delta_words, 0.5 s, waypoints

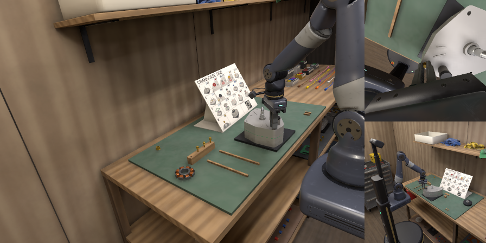R 326 456 897, 0 100 0, -5 0 100, 9. Base. Camera 581, -5 40 92, 99 13 0

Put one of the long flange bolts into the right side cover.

R down 1 cw 63 close 9 B500500500
